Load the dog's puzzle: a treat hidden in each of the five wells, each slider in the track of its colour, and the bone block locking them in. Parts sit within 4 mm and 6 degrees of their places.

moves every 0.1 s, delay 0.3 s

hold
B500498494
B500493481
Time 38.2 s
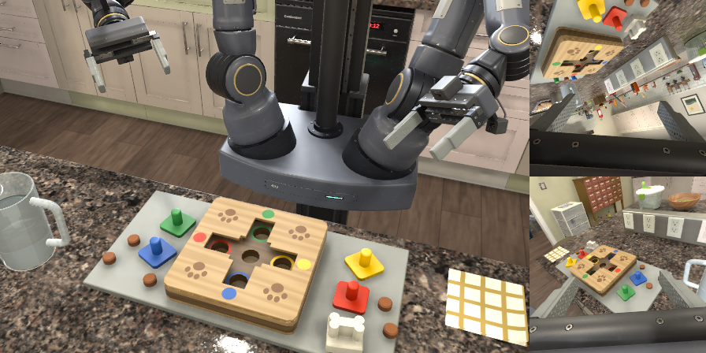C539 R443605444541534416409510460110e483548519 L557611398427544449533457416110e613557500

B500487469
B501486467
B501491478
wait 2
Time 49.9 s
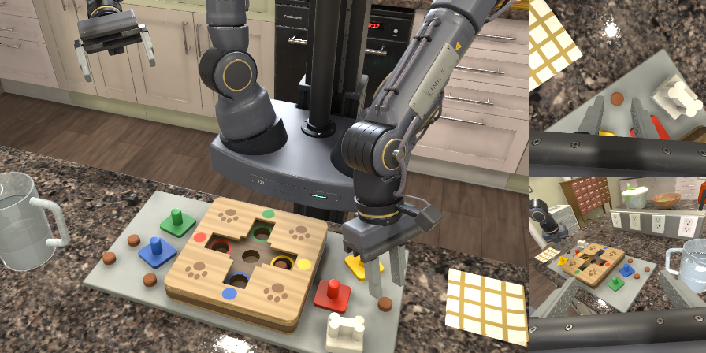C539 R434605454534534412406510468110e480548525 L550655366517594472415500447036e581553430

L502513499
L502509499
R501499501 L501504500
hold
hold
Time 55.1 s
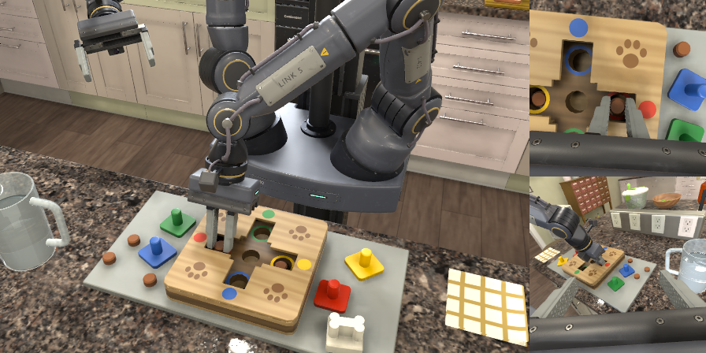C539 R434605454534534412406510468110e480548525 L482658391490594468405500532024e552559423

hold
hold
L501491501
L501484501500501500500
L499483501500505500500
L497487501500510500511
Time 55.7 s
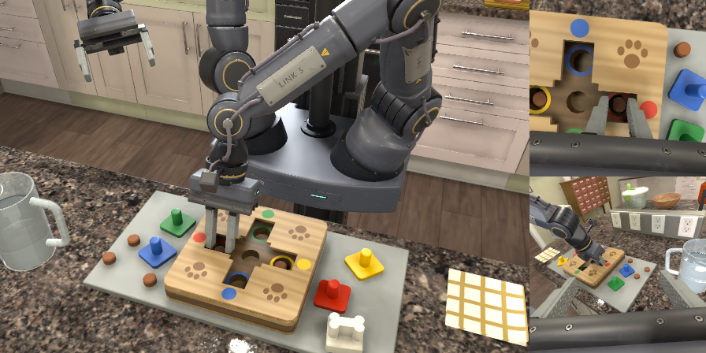C539 R434605454534534412406510468110e480548525 L482658390490594468405500532025e552559423

L490491503500514500500
L483495504499517500500
L478498505499519501500
L478499506500519501500
L479500506500519501500
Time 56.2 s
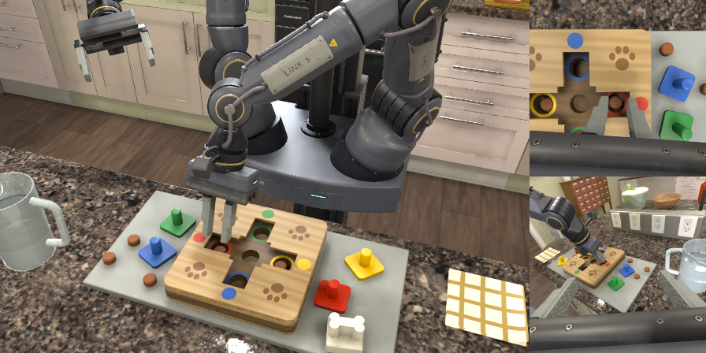C539 R434605454534534412406510468110e480548525 L480651391486594470410500544025e556558423

L478500506500519501500
L478500506500519500500
L479500506500519500500e493513486
L479501506500519501500e493514486
L480501506499518501500e492514487
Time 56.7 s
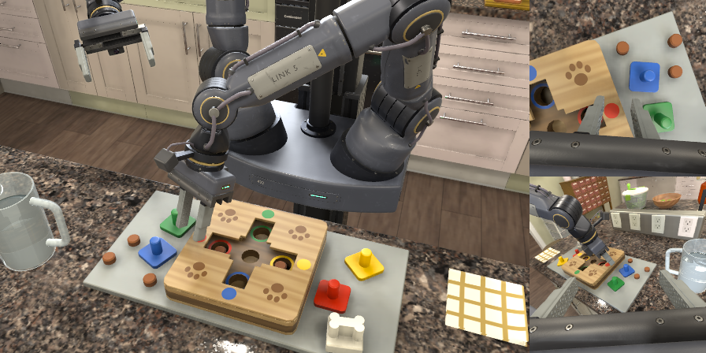C539 R434605454534534412406510468110e480548525 L468651393475594476430500572036e553562419

L480500506499518501500e491514488
L479500506500519501500
L480501506500519501500
L480502506500519501500
L480502507500518500500
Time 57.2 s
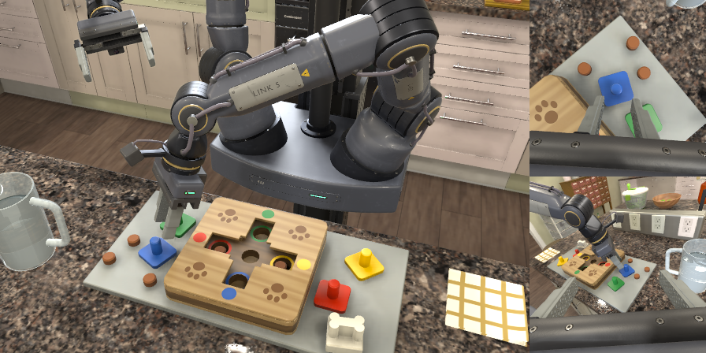C539 R434605454534534412406510468110e480548525 L456652396468594485459500591036e548569412

L482502506500517500500
L486503505499512501500
L491503503499507501500
L496502502
L499500501
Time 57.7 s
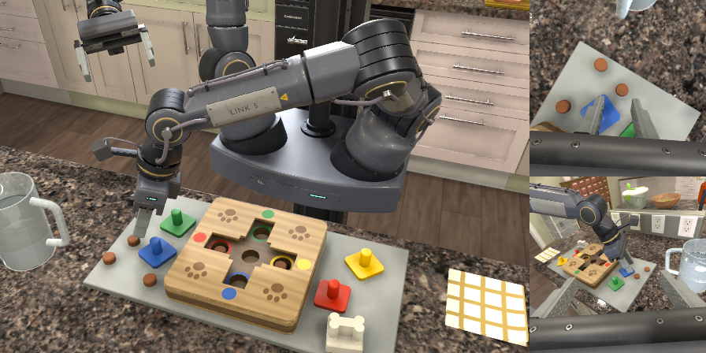C539 R434605454534534412406510468110e480548525 L445653399465594497491500600036e542578406

hold
L501499501
hold
hold
L500505501
L498511501
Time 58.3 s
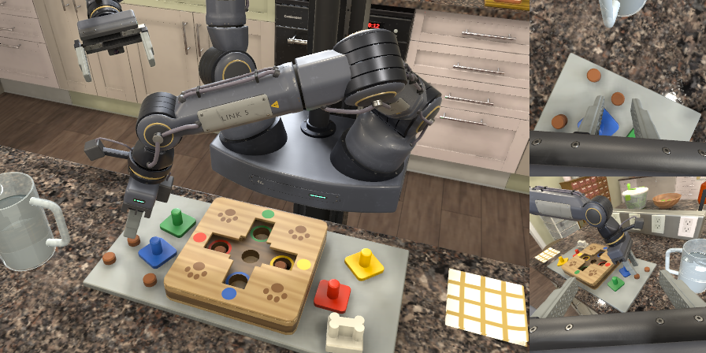C539 R434605454534534412406510468110e480548525 L442654400465594499497500600036e539581406

L497516501
L498516500
L499514501
L499509501
L500504501
L501501500
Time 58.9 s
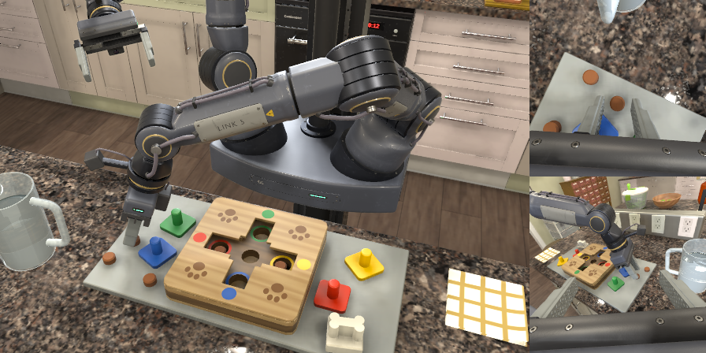C539 R434605454534534412406510468110e480548525 L441660400465594499497500600036e537583405

hold
L501499500500500500464
L501499501
hold
hold
hold
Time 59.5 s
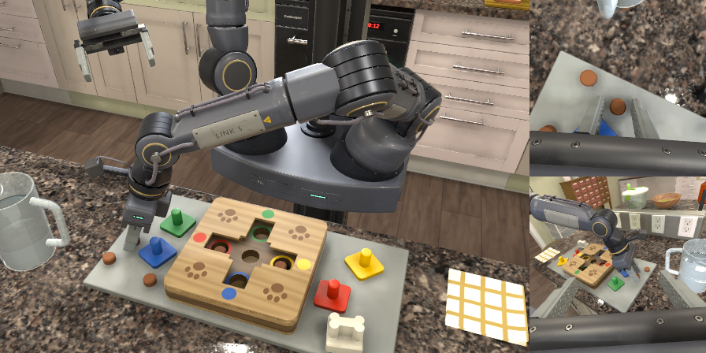C539 R434605454534534412406510468110e480548525 L441663400465594499497500600036e536584405

hold
L502494500
L503484500
L509475498500497500500
L519470496500493500500
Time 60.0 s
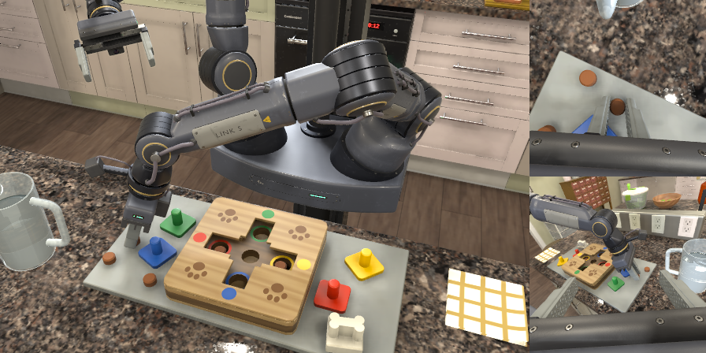C539 R434605454534534412406510468110e480548525 L441663400465594499497500600020e536584405

L532473493501490500500
L544481489501489500500e540477501
L552492487500488500500e543479501
L554498487500488500500
L555500487500488500500
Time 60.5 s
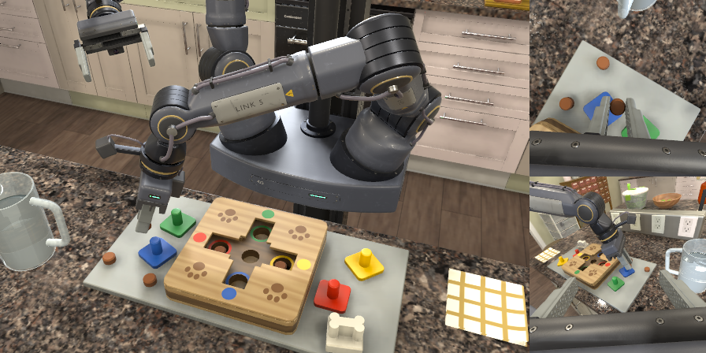C539 R434605454534534412406510468110e480548525 L450651398465593495486500599020e544576407

L554501487500488499500
L550501488500489499500
L543501490500490500500
L537502491500492500500
L530502493500493500500
